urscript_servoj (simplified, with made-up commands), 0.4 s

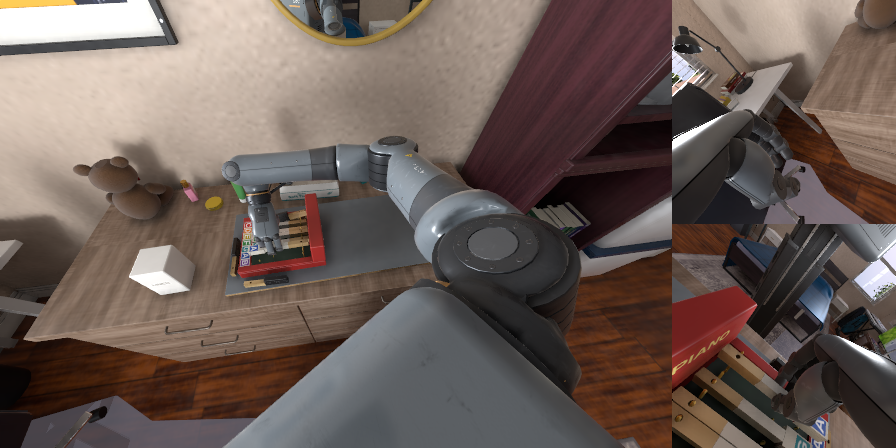R joints 63 44 -68 82 113 -93 -109, 506 -150 88, -2 5 -100, -91 42 4, 7, tips 17 36 123, 25 60 124, 6 59 124, -14 42 56. L joints -36 71 17 127 40 -58 56, 438 454 176, 2 -1 -100, -90 -43 -1, 23, tips 17 -27 124, 25 -67 125, 6 -67 125, -14 -68 121. Torso joints 699. Base. Head -38 52. Camera 110 -81 648, 49 -36 -79, -61 -79 -2
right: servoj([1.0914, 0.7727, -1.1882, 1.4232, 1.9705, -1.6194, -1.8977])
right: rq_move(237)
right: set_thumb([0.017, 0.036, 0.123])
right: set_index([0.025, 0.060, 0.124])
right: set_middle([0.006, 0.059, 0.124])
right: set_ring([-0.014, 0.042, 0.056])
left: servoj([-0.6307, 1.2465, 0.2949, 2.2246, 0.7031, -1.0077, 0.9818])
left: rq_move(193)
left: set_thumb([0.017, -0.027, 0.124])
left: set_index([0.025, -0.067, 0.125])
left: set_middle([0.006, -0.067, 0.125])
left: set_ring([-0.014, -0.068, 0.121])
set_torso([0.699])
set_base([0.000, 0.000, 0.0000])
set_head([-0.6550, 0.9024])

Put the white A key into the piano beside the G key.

right: servoj([1.0786, 0.7688, -1.1890, 1.4171, 1.9591, -1.6084, -1.9181])
right: rq_move(255)
right: set_thumb([0.019, 0.057, 0.115])
right: set_index([0.024, 0.048, 0.120])
right: set_middle([0.006, 0.048, 0.119])
right: set_ring([-0.013, 0.042, 0.056])
left: set_index([0.025, -0.066, 0.125])
left: set_ring([-0.015, -0.068, 0.121])
set_base([0.000, 0.000, 0.0001])
